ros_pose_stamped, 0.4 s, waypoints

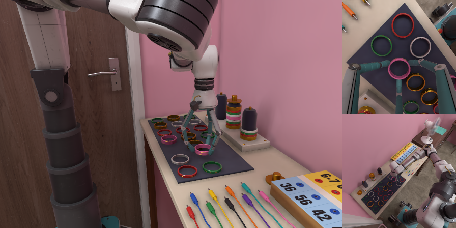R 452 -169 37, 0 0 -100, -31 95 0, 53, tips 0 -32 199, 29 17 199, -28 16 199. Base. Camera 170 -869 416, 23 92 -32, 97 -25 -4
pose: {position: {x: 0.4522, y: -0.1691, z: 0.0370}, orientation: {x: 0.155, y: -0.988, z: 0.000, w: 0.000}}
gripper: {position: 0.0527}
thumb: {thumb_x: 0.0000, thumb_y: -0.0322, thumb_z: 0.1986}
index: {index_x: 0.0290, index_y: 0.0170, index_z: 0.1990}
middle: {middle_x: -0.0280, middle_y: 0.0165, middle_z: 0.1990}
base: {forward: 0.0000, left: 0.0000, turn_left: 0.000}

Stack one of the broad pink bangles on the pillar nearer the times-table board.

pose: {position: {x: 0.5572, y: -0.1429, z: 0.1397}, orientation: {x: 0.143, y: -0.990, z: 0.001, w: 0.000}}
gripper: {position: 0.0382}
thumb: {thumb_x: 0.0000, thumb_y: -0.0221, thumb_z: 0.1965}
index: {index_x: 0.0140, index_y: 0.0081, index_z: 0.1953}
middle: {middle_x: -0.0132, middle_y: 0.0075, middle_z: 0.1953}
